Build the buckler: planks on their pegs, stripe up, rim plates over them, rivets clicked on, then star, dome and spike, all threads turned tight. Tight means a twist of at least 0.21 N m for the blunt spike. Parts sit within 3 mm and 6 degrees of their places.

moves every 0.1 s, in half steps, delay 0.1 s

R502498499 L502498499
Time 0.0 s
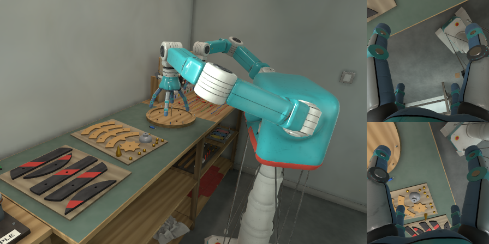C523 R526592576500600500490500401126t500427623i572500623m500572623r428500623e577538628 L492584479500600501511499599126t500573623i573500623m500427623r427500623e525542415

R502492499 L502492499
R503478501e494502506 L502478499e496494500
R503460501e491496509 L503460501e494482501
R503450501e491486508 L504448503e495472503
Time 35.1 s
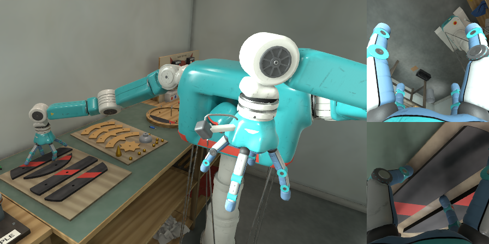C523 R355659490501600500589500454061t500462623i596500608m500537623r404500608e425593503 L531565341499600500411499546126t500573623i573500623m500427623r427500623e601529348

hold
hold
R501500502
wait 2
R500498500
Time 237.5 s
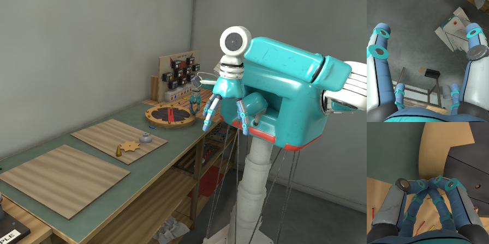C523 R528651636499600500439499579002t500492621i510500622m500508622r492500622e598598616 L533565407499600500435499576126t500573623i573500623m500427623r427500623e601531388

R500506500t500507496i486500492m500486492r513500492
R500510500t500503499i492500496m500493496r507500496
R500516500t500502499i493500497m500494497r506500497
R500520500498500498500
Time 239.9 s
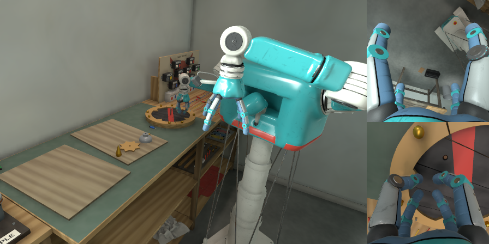C523 R506645617501600499443501582025t500481623i519500623m500519623r481500623e579603622 L533565407499600500435499576126t500573623i573500623m500427623r427500623e601531388

R425498422500506500500e406478530
R431498420500506500500e404476522
R432498414498506500500e397476515
R432500410498506502500e390474506
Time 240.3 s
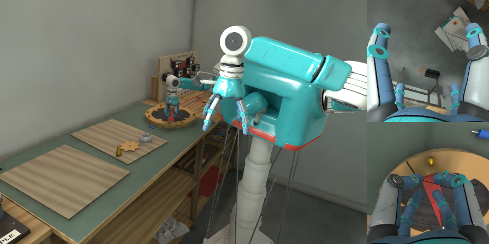C523 R489645600501600500447500585026t500480623i520500623m500520623r480500623e558600628 L533565407499600500435499576126t500573623i573500623m500427623r427500623e601531388

R429498402500506502500e384490486
R429496400500506500500e381494470
R431498402498506500500e386494462
R434498407498506500500e399504451
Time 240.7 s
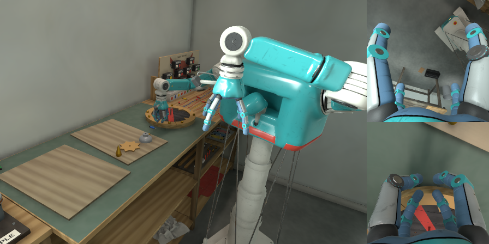C523 R474645579501600500450500587026t500480623i520500623m500520623r480500623e532597626 L533565407499600500435499576126t500573623i573500623m500427623r427500623e601531388

R443496421498506502500
R457498440500504502500
R473506462500502500500
R486512481
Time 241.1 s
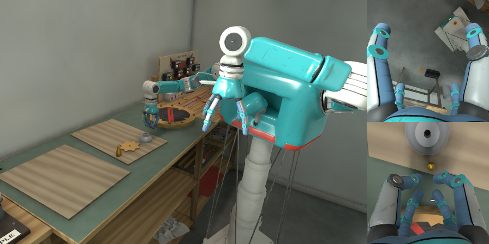C523 R463645563501600500453500589026t500480623i520500623m500520623r480500623e514598616 L533565407499600500435499576126t500573623i573500623m500427623r427500623e601531388

R497508494
hold
hold
R500500502500506502500
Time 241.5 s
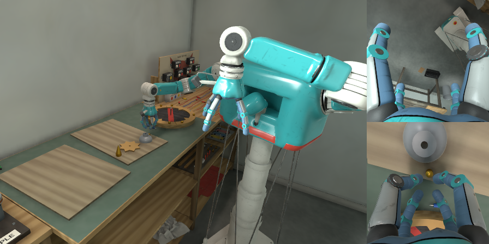C523 R462647562501600500454501589026t500480623i520500623m500520623r480500623e512599613 L533565407499600500435499576126t500573623i573500623m500427623r427500623e601531388

R500500502500512500500
R500502500500520500500
R500502500500526500500
R502504502500528500500
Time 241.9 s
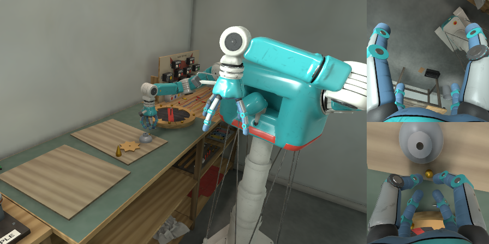C523 R461648562501600500464500593026t500480623i520500623m500520623r480500623e512600613 L533565407499600500435499576126t500573623i573500623m500427623r427500623e601531388

R502504502498530502500
R500504502500530502500e500496504
R500504502500530500500
R500504500500530500500
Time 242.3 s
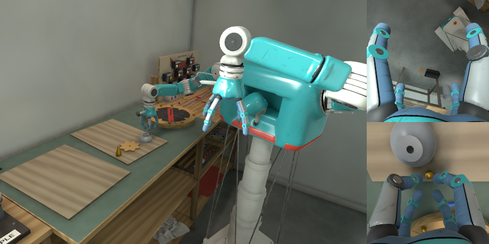C523 R461649562500600500485500599026t500480623i520500623m500520623r480500623e513601613 L533565407499600500435499576126t500573623i573500623m500427623r427500623e601531388

R502506500500530500500
R500504502500530500500
R500504502500530500500
R500504500500532502500
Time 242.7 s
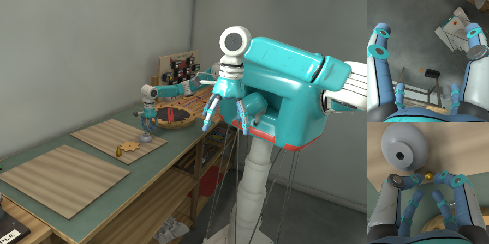C523 R461651562501600500508500600026t500480623i520500623m500520623r480500623e514603612 L533565407499600500435499576126t500573623i573500623m500427623r427500623e601531388

R502504500500532502500
R502504500500530500500
R500504502500530500500
R500504502500530500500e502504498
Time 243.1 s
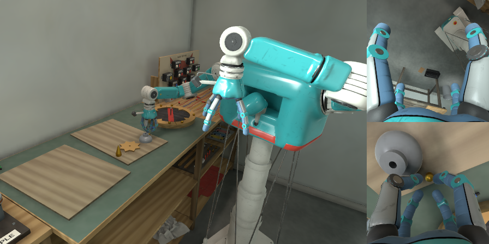C523 R461652562500600500531500595026t500480623i520500623m500520623r480500623e515605611 L533565407499600500435499576126t500573623i573500623m500427623r427500623e601531388

R500504502500530500500e500494504
R502504502500530500500
R502504502500530502500
R500504500498530502500
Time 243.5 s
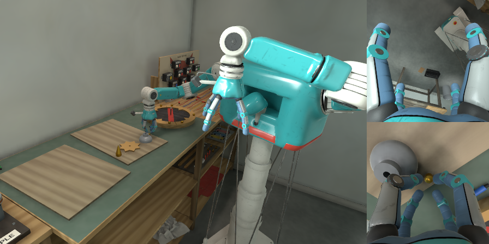C523 R461653562500600500552500586026t500480623i520500623m500520623r480500623e515605610 L533565407499600500435499576126t500573623i573500623m500427623r427500623e601531388

R500504500498530500500
R500506502500530500500
R500504502500530500500
R500504500500528500500e500502500
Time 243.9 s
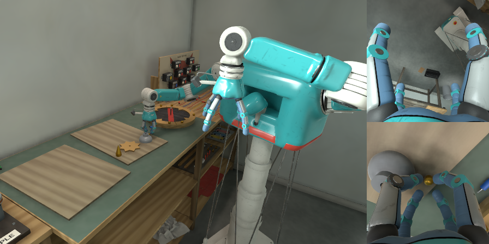C523 R461655562500600500570500572026t500480623i520500623m500520623r480500623e516608609 L533565407499600500435499576126t500573623i573500623m500427623r427500623e601531388

R500506500500522502500e497492506
R500514502500514502500
R502520500500506500500
R502514500
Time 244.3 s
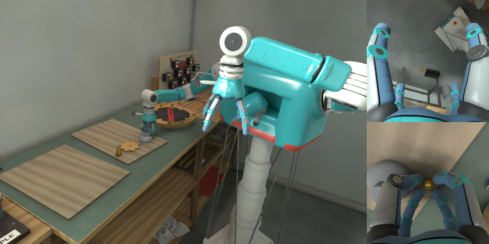C523 R461658562499600500579501561026t500480623i520500623m500520623r480500623e517608609 L533565407499600500435499576126t500573623i573500623m500427623r427500623e601531388

hold
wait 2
R502502502t500506500i492500500m500494500r508500500
R502504502i490500500r510500500
R500504500i495500500r505500500
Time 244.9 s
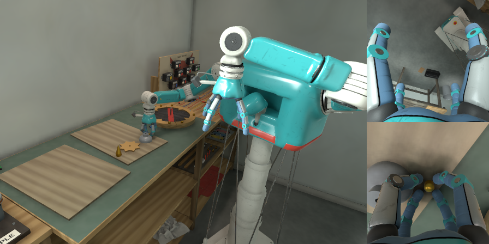C523 R461659562499600500579501561024t500481623i519500623m500519623r481500623e517609609 L533565407499600500435499576126t500573623i573500623m500427623r427500623e601531388

Rt500506500i494500500m500494500r505500500
Rt500502499i498500499m500498499r502500499
R500502500t500508495i486500493m500487493r513500493
R500492500t500515490i476500484m500477485r524500484
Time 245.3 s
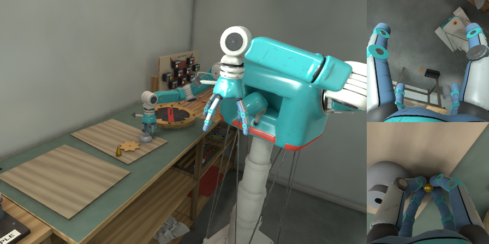C523 R461659562499600500579500561013t500487624i513500624m500514624r487500624e517609609 L533565407499600500435499576126t500573623i573500623m500427623r427500623e601531388

R502474502t500519487i471500479m500472480r529500479
R507446509500504500500i471500478m500472480r529500479e496474520
R516430523500506500500t500518488e497452538
R530438544500510500500e520452550
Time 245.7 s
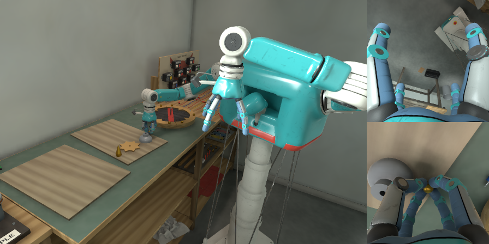C523 R462654563500600500580501560009t500489622i511500622m500512622r489500622e516606611 L533566407499600500435499576126t500573623i573500623m500427623r427500623e601531388

R546456564500514500500
R557476583500520498500
R567488595500524498500
R569494600500524500500e608488547
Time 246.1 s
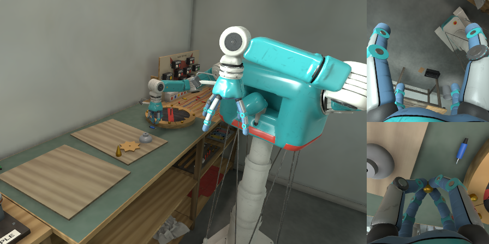C523 R470644576500600500586500551009t500489622i511500622m500512622r489500622e526598622 L533565407500600500435499576126t500573623i573500623m500427623r427500623e601531388

R571494604500524500500e616488536
R572494606500526500500
R569494604500526500500e612486516
R569494604500524500500e607492505
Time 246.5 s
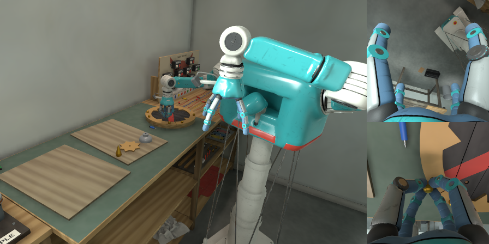C523 R485643598499600499594501534009t500489622i511500622m500512622r489500622e550595631 L533565407499600500435499576126t500573623i573500623m500427623r427500623e601531388

R572494606500526500500e604486499
R572494606500526500500e594478496
R572494606502526498500e583490487
R570492606502524500500e570504478
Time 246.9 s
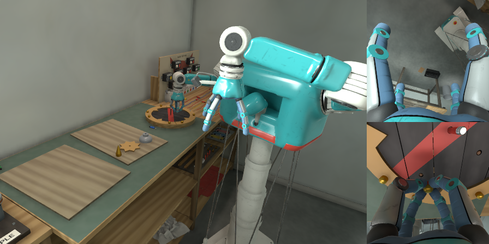C523 R501642621499600499599501515009t500489622i511500622m500512622r489500622e573591631 L533565407499600500435499576126t500573623i573500623m500427623r427500623e601531388

R570494606500524500500e560514473
R567494599500524500500e546504480
R560494589500522500500e531502485
R548496572502518500500e517512486
